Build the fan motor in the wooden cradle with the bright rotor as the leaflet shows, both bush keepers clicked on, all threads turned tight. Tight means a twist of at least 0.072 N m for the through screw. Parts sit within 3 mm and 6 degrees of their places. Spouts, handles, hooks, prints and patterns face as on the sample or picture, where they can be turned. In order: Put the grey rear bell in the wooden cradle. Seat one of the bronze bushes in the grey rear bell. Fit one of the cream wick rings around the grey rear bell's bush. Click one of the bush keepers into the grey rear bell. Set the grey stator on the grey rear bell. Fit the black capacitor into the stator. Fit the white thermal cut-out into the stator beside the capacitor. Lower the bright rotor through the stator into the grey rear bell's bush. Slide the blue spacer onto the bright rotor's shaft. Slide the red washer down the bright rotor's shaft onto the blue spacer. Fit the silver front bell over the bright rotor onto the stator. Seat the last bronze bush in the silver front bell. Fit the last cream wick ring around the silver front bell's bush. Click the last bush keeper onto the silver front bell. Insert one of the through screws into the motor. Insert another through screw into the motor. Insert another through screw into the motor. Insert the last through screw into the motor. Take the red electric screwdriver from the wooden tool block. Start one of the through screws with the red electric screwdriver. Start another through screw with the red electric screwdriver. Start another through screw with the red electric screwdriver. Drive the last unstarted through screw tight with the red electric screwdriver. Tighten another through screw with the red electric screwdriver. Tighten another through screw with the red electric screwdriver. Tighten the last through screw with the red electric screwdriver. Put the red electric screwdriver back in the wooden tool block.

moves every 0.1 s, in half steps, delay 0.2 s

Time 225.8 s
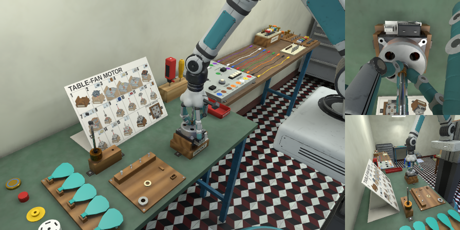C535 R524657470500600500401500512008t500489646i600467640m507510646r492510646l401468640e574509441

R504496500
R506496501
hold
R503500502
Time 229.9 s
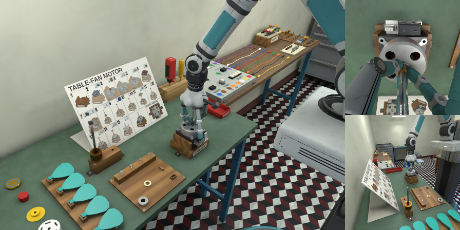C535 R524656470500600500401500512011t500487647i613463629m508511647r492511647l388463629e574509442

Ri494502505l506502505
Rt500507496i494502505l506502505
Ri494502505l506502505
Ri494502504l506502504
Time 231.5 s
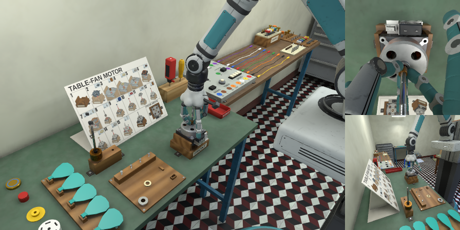C535 R525656470500600500401500512009t500489646i590471645m508511646r493510647l410471645e574509442

R499498497
hold
R504498498
hold
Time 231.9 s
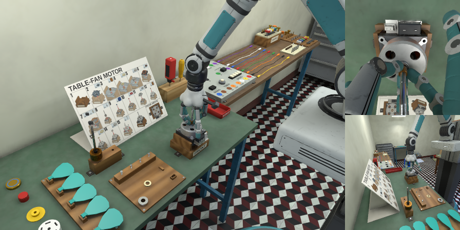C535 R524656470500600500401500512009t500489646i590471645m508511646r493510647l410471645e574509442

R504500500
R503500502
hold
hold
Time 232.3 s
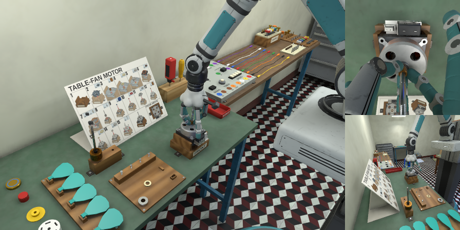C535 R524657470500600500401500512009t500489646i590471645m508511646r492510647l410471645e574509442

Rt500506497m495495496
Rt500503499m498497498r502497498
Rt500499500m501500500r500501500
hold
Rm500501500r500501500
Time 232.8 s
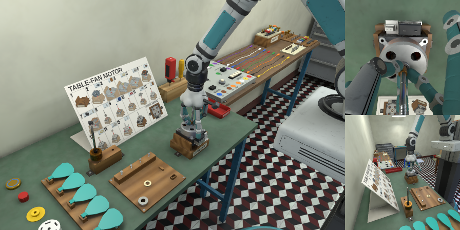C535 R524657470500600500401500512009t500488647i590471645m508511646r492510647l410471645e574509442

Rt500499500m500501500r499501500
Rm501502500r499501500
Rt500497500m502503500r498502500
Ri503499499m501502500l497499499
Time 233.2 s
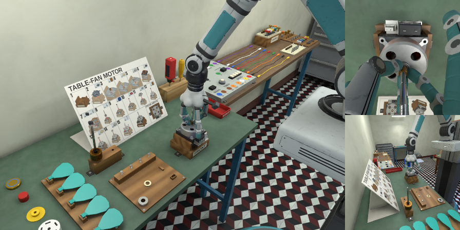C535 R524657470500600500401500512012t500487647i590471645m509512647r492512647l410471645e574509442

Ri512496493m500501500l488496493
Rt500499500i513496492l484495489
Rt500499500i512496492l486495490
Ri511496492l489496492
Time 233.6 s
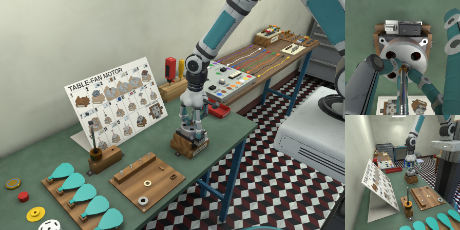C535 R524657470500600500401500512017t500484647i593470644m510514647r490513647l407470644e574509442

Ri511496491l491497493
hold
R503496499r500500499l497499497
R503492499i503499497
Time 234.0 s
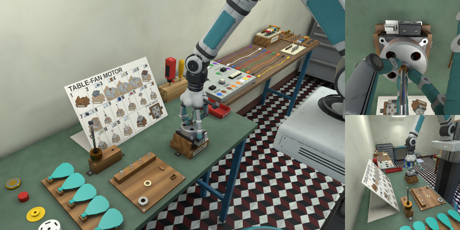C535 R524657470500600500401500512018t500483647i608465634m510514647r490514647l391464632e574509442

R503492499
Rl497499497
hold
hold
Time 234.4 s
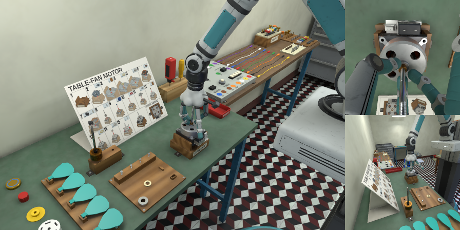C535 R524656470500600500401500512018t500483647i611464631m510514647r490514646l390464632e574509441

R502472501t500498500m502501500r499502500
R501444498t500494500m504504500r497505500
R498418492t500493500m504505500r496506500
R489416479l499500499
R467452457500498500500
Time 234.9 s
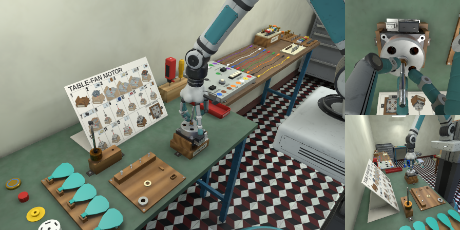C535 R524650470500600500401500512021t500481647i611464631m511515647r489515646l388464630e577505439

R448502434500496500500
R443538424498496499500l498499498
R443550424500496500500
R446554426499494502500
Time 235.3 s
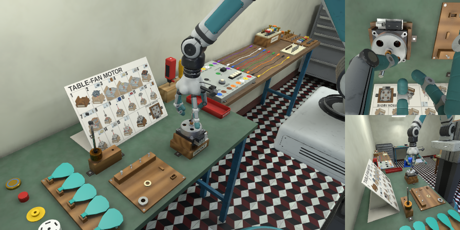C535 R518641461500600500401500511032t500476647i611464631m514519647r486520646l389464631e579502433

R446552426l499500499
R446552426499496502500
R445554425499496502500
R445554425499496502500
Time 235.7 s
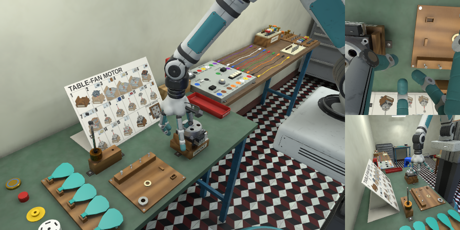C535 R505652445500600500400500508032t500476647i611464631m514519647r486520646l387463629e567510428

R446552426499496502500
R447550429499496502500
R451548434499496502500
R460538446
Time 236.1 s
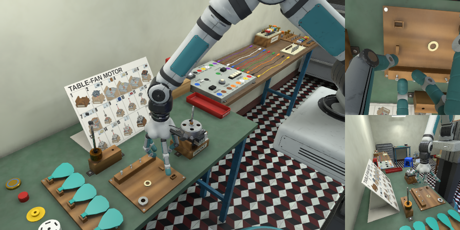C535 R492664428501600500400501505032t500476647i611464631m514519647r486520646l387463629e555521420

R474526461499498502500
R488512481
R499502495
hold
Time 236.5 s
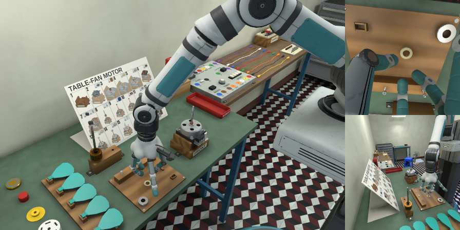C535 R483673416500600500400500502032t500476647i611464631m514519647r486520646l387463629e548531414

hold
R507516497
R509534493
R509540493
